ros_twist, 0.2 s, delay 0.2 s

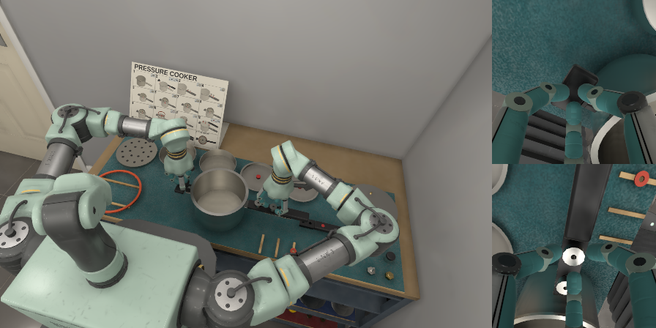R 440 -265 136, 0 0 -100, -95 32 0, 31, tips 0 -23 147, 21 12 147, -21 12 147. L 446 61 126, 0 0 -100, 86 -51 0, 12, tips 0 14 146, 12 -8 146, -12 -7 146. Base. Camera -120 -245 976, 64 10 -76, 24 -97 7

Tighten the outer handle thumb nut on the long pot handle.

right_twist: {linear: {x: -0.002, y: 0.000, z: -0.003}, angular: {x: 0.00, y: 0.00, z: 0.00}}
right_gripper: {position: 0.032}
right_thumb: {thumb_x: 0.000, thumb_y: 0.000, thumb_z: 0.000}
right_index: {index_x: 0.000, index_y: 0.000, index_z: 0.000}
right_middle: {middle_x: 0.000, middle_y: 0.000, middle_z: 0.000}
left_twist: {linear: {x: 0.000, y: 0.000, z: 0.000}, angular: {x: 0.00, y: 0.00, z: 0.00}}
left_gripper: {position: 0.015}
left_thumb: {thumb_x: 0.000, thumb_y: 0.000, thumb_z: 0.000}
left_index: {index_x: 0.000, index_y: 0.000, index_z: 0.000}
left_middle: {middle_x: 0.000, middle_y: 0.000, middle_z: 0.000}
cmd_vel: {linear: {x: 0.000, y: 0.000}, angular: {z: 0.00}}
